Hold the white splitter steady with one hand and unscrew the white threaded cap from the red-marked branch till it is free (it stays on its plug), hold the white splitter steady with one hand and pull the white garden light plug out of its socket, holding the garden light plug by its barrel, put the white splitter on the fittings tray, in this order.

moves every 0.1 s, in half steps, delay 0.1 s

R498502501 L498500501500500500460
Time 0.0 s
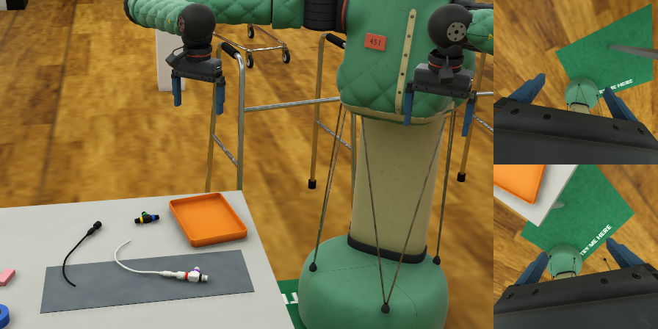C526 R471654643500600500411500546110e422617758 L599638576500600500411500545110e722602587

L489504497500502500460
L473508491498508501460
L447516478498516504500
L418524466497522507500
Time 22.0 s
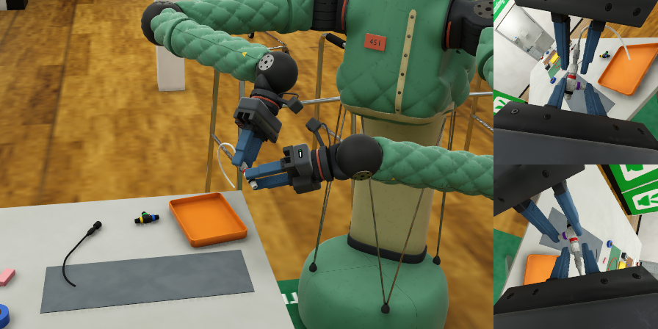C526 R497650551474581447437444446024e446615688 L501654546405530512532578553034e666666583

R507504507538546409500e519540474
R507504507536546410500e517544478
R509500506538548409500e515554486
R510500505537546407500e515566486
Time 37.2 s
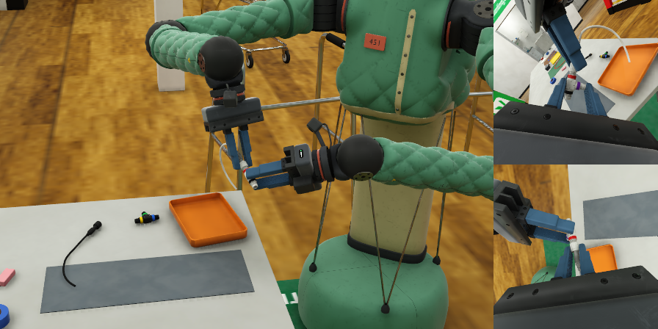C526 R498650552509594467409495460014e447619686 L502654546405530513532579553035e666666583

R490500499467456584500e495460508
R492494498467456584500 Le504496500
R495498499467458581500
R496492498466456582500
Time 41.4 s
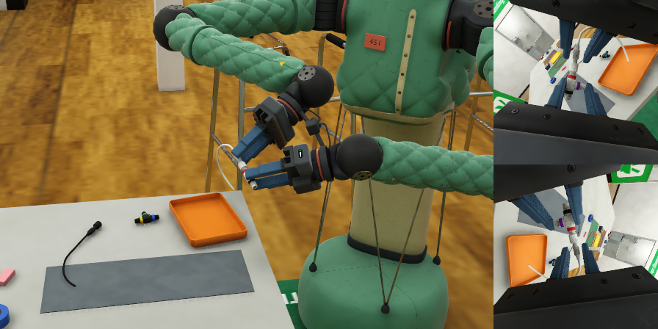C526 R495647555429557459468422446016e454612676 L501654546405530512532578553034e666666583

hold
hold
hold
L499498503
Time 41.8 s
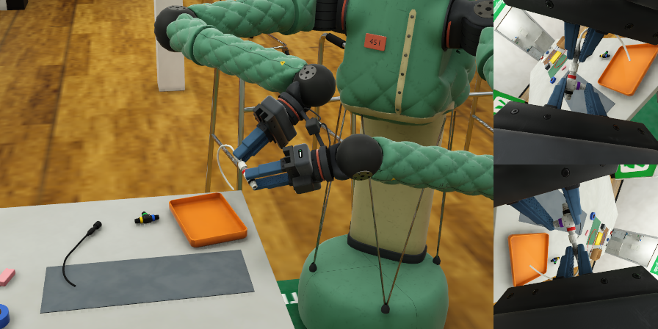C526 R495647555429558459468422446010e455612676 L501654546405530512532578553034e666666583

R500500504
hold
R499502503 L499500503
hold
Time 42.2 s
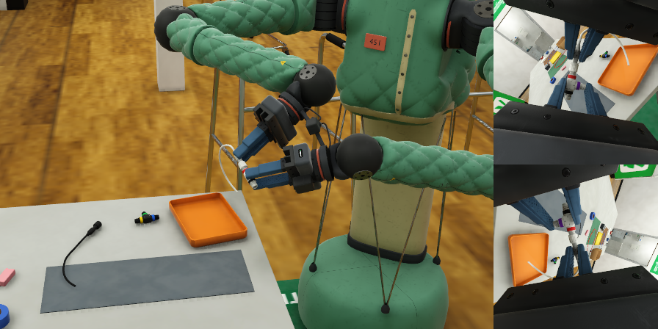C526 R495647555429557459468422446010e455612676 L501654546405530513532578553034e666666583

hold
hold
hold
R497498507
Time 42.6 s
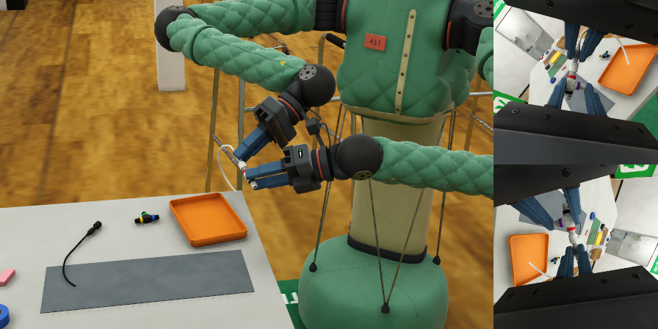C526 R495647555429558459468422446010e455612676 L501654546405530512532578553034e666666583

R495496510
R492496514
R493496516
R493494516500502500500
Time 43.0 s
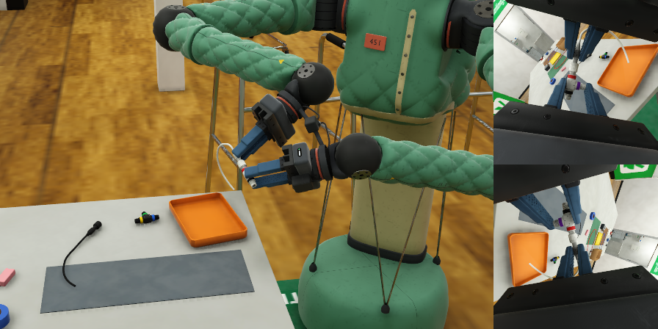C526 R494646556430558459468422446010e453612678 L501653547405530513532579553034e666666583

R493494516
R493494516
R492494517
R490492518
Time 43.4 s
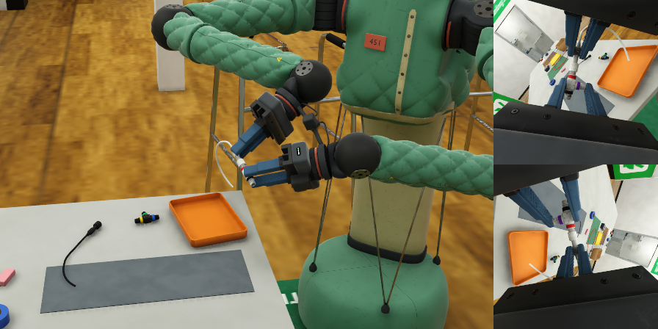C526 R494645558430558459468422446010e452612679 L501654546405530513532579553034e666666583

R493492516e502486499
R494494513
R495496510
R495498508
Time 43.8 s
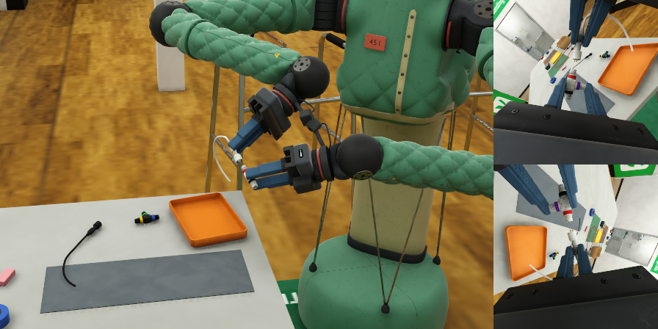C526 R492644561429558460468422446010e451610681 L501654546405530512532578553034e666666583

hold
hold
hold
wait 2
R502500503
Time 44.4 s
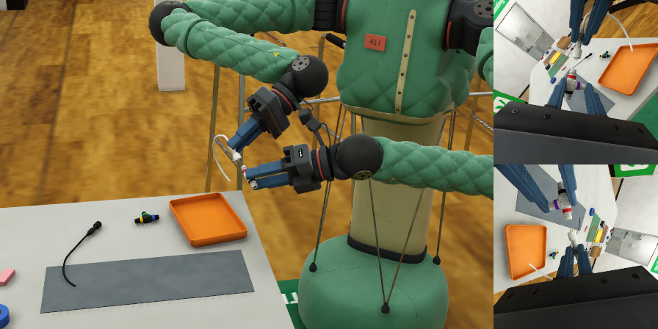C526 R492644561429558460468422446010e450610681 L501654546405530512532578553034e666666583

hold
hold
hold
hold
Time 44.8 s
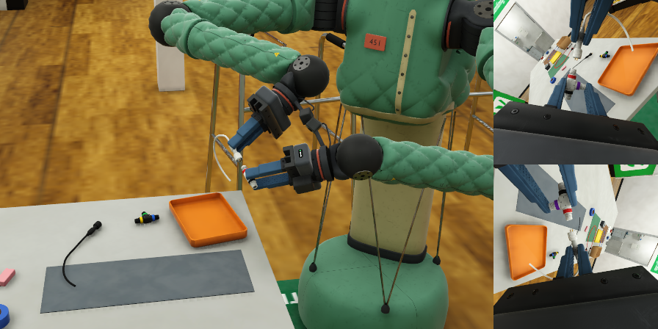C526 R493644561429558460468422446010e451610681 L501654546405530512532578553034e666666583

R492494514 L492506510503496493500
R484490524502498496500 L487514517506492487500
R466504506512486481500 L478524532512488474500
R454526474524474462500 L471536541520482464500
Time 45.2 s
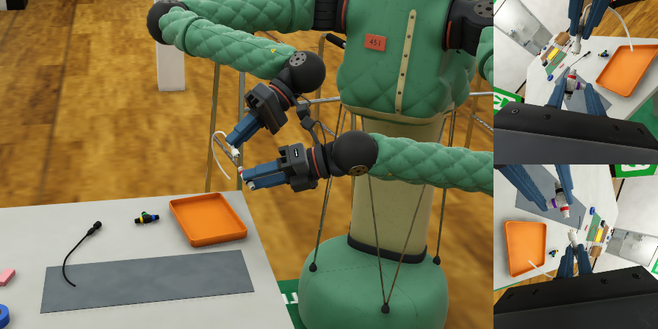C526 R489643563434563459466426442010e447611686 L499657549408538509536572559034e665661581

R451542446531466451500 L467540546522478459500
R453548430535462446500 L466544549522478456500
R457550426535462446500 L469542549524476455500e445438487
R460546426532462445500 L472540550524476455500e438440491
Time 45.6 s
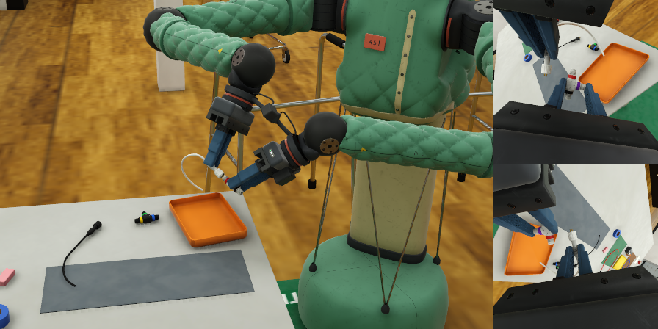C526 R479653549473590467462458418010e448617684 L492666558423563504544548576034e656648578

R462540434530464449500 L474534546522478459500
R466534441528468455500 L474532546519482462500
R473536451524472462500 L479530543519482465500
R478544460520478467500 L479530543519482465500
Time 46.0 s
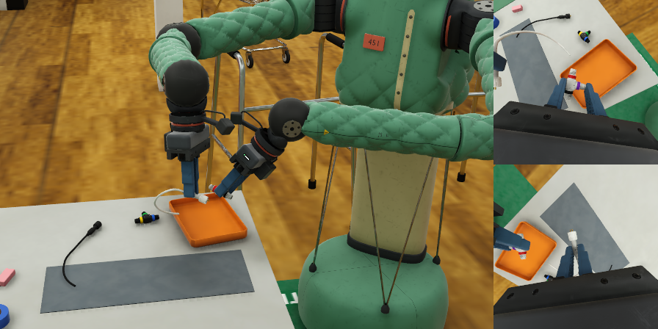C526 R472661536511598485474489404010e460623670 L486673567443582505542523588034e642640578

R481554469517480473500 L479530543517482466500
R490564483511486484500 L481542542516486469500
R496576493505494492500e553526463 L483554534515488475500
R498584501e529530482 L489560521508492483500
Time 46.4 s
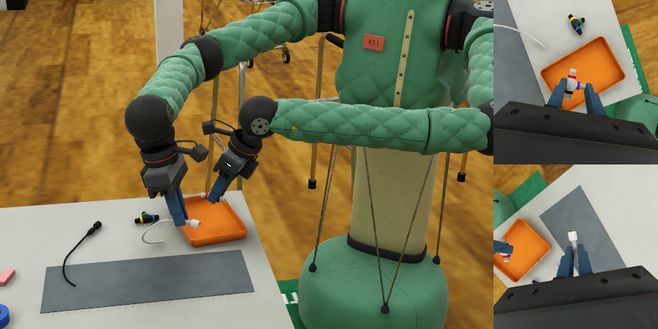C526 R469674531526596496483500401010e473627659 L482682575461591511535503594034e628638581

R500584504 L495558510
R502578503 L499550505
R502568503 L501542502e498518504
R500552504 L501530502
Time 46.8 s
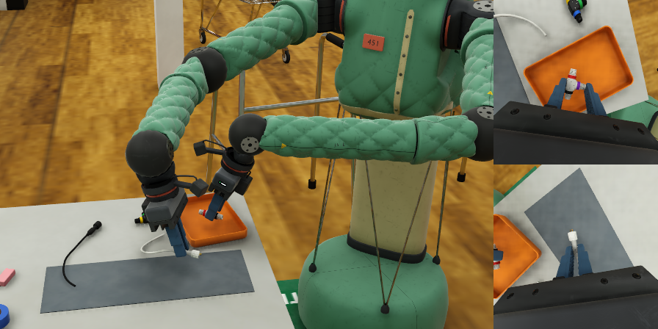C526 R469691531526596496483500401010e474635659 L482693576464593512533501594034e627642582

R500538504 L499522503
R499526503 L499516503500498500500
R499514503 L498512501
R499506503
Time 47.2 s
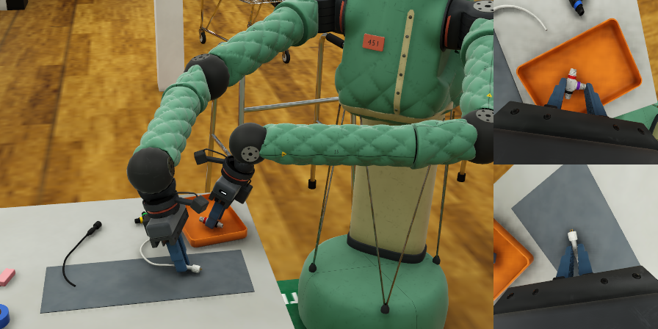C526 R469697531526596496483500401010e476638658 L482696576464592511532501595034e627644582

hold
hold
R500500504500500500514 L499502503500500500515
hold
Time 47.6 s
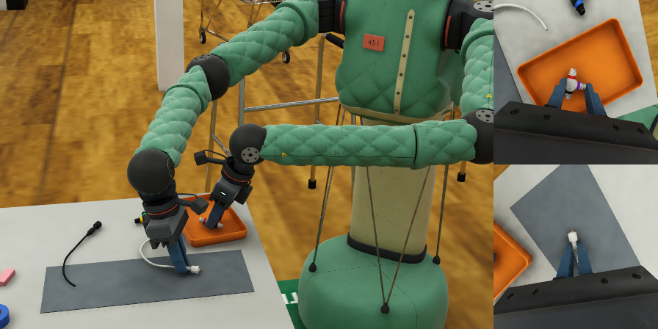C526 R469697531526597496483500401010e476638658 L482696576464592511532501595034e626644583

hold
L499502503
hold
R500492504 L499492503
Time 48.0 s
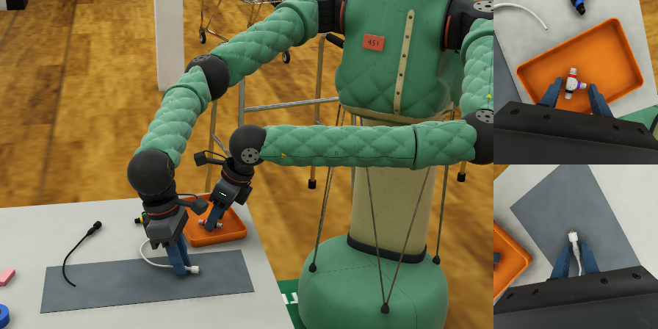C526 R469697531526597496483500401024e476638658 L482697576464592511532501595049e627644583

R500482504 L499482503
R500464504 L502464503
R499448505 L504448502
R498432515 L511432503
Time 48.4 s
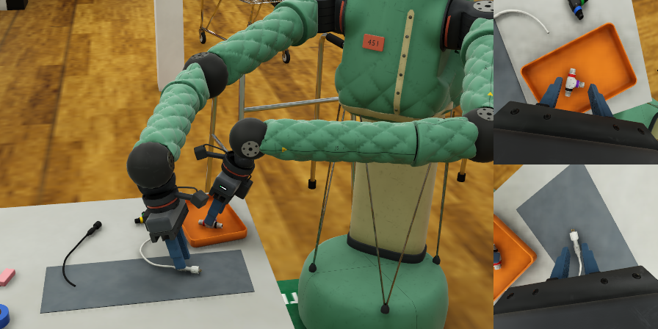C526 R469690531526597496483500401024e474635659 L482690576464592511532501595049e627641582

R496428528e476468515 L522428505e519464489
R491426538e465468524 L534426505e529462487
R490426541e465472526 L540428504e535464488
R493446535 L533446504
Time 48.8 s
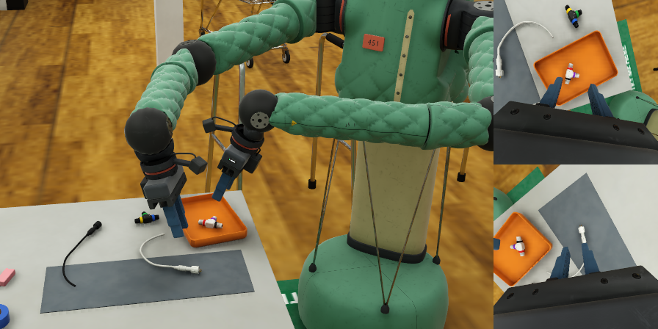C526 R468675538525597495483500401024e464629667 L489674577464592511532501595049e634633579

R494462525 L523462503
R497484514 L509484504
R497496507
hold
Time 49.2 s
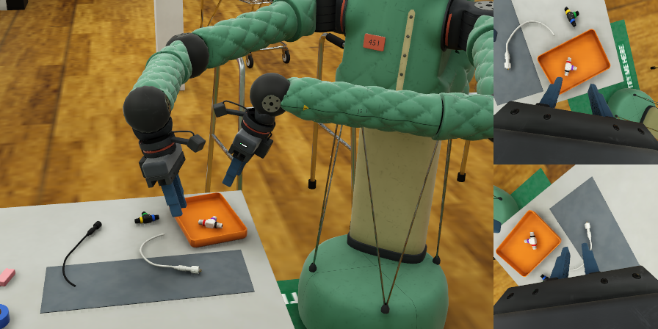C526 R467669541526597496483500401024e462628669 L492669577463592511532501595049e636631578

L499502503
hold
hold
hold
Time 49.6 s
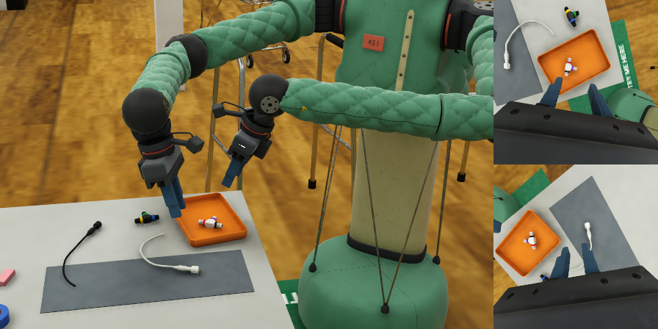C526 R467670541526597496483500401024e461628669 L492669577464592511532501595049e636631578

hold
R500500504 L499500503
hold
hold
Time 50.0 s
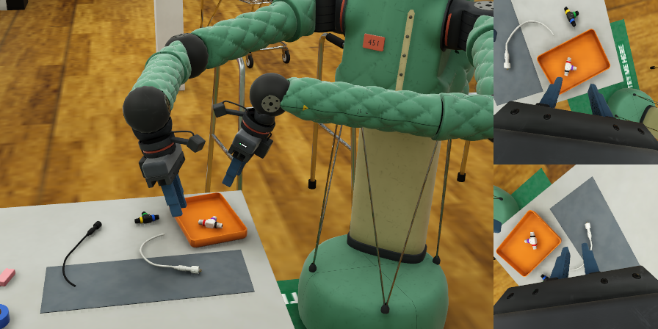C526 R467669541526597496483500401024e461628669 L492669577464592511532501595049e636631578

hold
hold
hold
hold
hold
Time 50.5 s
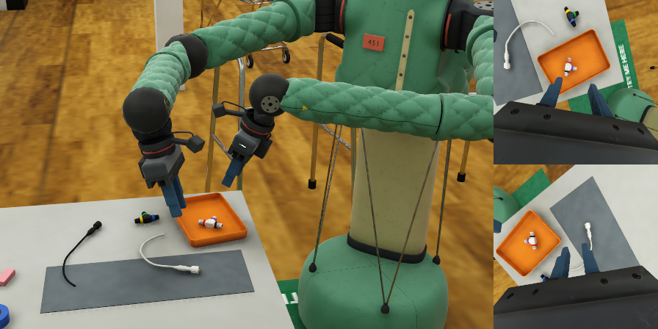C526 R467670541526597496483500401024e461628669 L492669577464592511532501595049e636631578

hold
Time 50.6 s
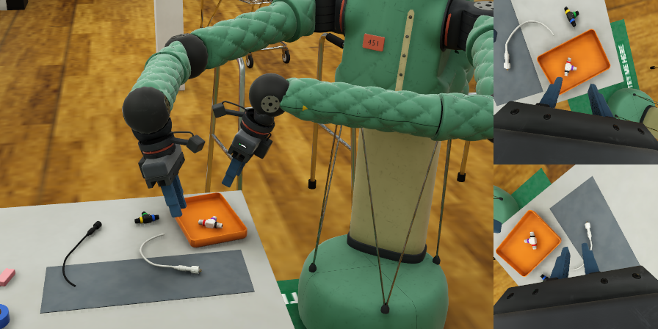C526 R467669541526597496483500401024e461628669 L492669577464592511532501595049e636631578

R499500503
done
